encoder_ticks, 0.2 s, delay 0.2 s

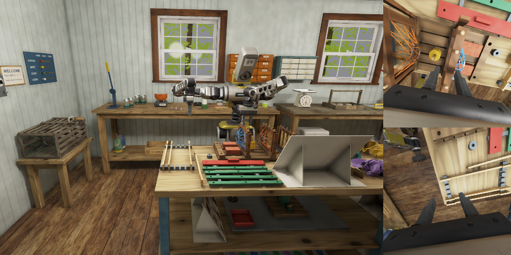R joints 122 84 -103 105 -82 107 -69, 358 -430 1091, 0 0 -100, 100 2 0, 56. L joints 114 0 -112 75 -61 77 68, 453 -51 1040, 0 0 -100, 2 -100 0, 36. Torso joints 436. Base. Camera 1784 -455 1403, -96 3 -28, 2 100 1
3436,2999,873,3247,1117,3265,1267,56,3342,2048,777,2897,1359,2925,2816,36,436,0,0,2048

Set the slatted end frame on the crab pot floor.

3436,2999,873,3246,1117,3265,1267,56,3421,2250,760,3067,1365,2949,2772,44,436,0,0,2048
